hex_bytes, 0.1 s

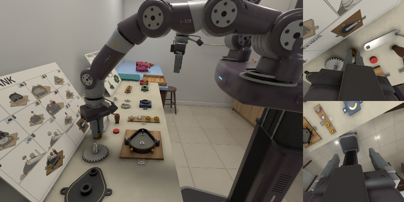R 144 136 781, 0 100 0, 24 0 97, 94. L -191 361 507, -1 100 0, 66 0 75, 12. Base. Camera 387, 3 38 92, 100 -7 0

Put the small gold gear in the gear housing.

8057FF8018008008000007E980C74D800800800FFF800800800
